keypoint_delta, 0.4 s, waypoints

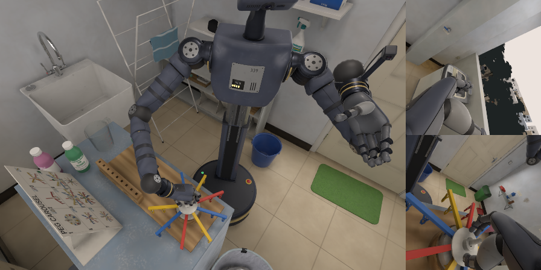R -46 885 391, 14 98 -16, 95 -8 30, 44, tips 13 17 124, 24 75 125, 6 76 125, -10 42 59, -22 40 53. L 340 347 297, -68 -4 -73, -68 -34 65, 96, tips 15 12 123, 21 -106 124, 4 -106 125, -13 -107 122, -28 -104 102. Base. Camera 1003, 2 76 65, 100 -2 0

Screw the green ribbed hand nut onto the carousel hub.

R478467543480494485488505489t502500501i499501500m500501500r500499506l501499505 L500500500 B500500500
